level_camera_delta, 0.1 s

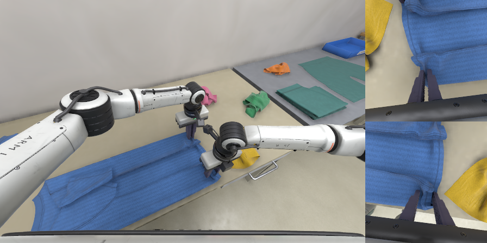R 118 553 194, -4 100 -1, 92 5 39, 35. L 38 546 367, 0 100 0, -92 0 -40, 8. Base. Head 0 50. Camera 1368, 0 77 64, 100 0 0

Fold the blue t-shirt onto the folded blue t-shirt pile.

R498503498499500500490 L500500500500500500496 B500500500
